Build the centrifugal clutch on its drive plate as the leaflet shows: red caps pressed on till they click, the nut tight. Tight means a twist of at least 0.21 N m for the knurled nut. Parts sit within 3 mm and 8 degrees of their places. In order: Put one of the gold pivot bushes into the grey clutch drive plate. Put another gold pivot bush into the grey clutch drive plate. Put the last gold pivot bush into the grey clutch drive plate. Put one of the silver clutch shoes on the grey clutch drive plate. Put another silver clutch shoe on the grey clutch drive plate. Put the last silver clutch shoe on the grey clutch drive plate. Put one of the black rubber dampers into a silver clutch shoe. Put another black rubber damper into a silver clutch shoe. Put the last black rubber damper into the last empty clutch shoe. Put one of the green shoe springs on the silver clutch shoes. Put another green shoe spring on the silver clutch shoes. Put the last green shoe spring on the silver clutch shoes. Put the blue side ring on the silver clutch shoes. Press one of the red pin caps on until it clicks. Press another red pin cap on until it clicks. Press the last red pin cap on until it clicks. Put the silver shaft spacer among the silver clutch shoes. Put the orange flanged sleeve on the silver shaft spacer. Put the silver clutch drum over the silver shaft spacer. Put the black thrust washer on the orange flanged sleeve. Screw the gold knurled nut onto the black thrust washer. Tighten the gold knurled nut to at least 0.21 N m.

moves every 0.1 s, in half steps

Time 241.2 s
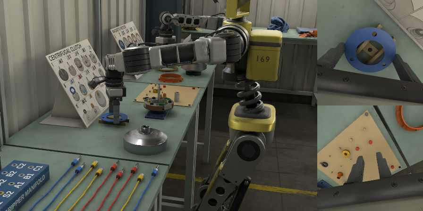C518 R513607758499600500557501582028e584559766 L463634629500600500475500597105e488563563

L532442521
L546436533
L554434542
L561436545
L564440545
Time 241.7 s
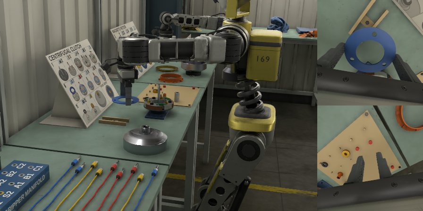C518 R513607758499600500558501582028e584559766 L475618638500600500474500597105e486556567

L567446548
L568452549
L572460552
L575470554e496476559
L575494554
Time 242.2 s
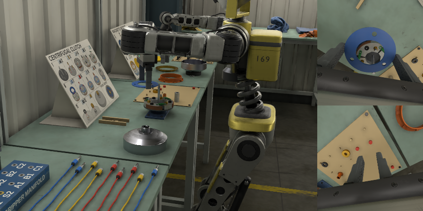C518 R513607758499600500558501582028e584559766 L493606651500600500474500597105e484550580

R500500500 L570518550
L553548536
L532564524
L517562511
L506546505
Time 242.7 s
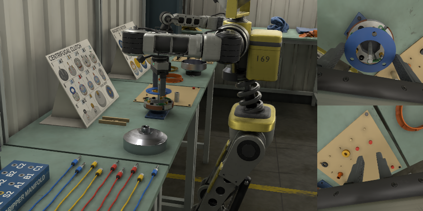C518 R513607758499600500558501582028e584559766 L505618660500600500474501597105e484556591

L500524500
hold
hold
hold
L500502500
L500506500
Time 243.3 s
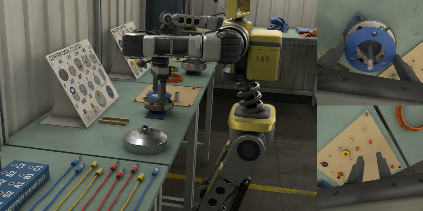C518 R513607758499600500558501582028e584559766 L505621660500600500474500597105e484557591

L500508500500502500500
L500508500
L500506500
L500506500
L500508500
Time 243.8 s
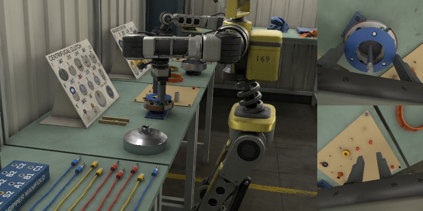C518 R513607758499600500558501582028e584559766 L505623660500600500475500597105e484559591

L500508500
L500506500
L500504500
hold
hold
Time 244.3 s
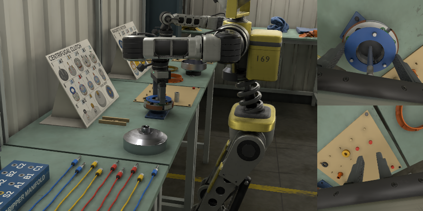C518 R513607758499600500558501582028e584559766 L505625660500600500475500597105e484560592

hold
R500520500 L500500500500500500510
R500542500
R500564500 L500494500
R500578500 L500482500
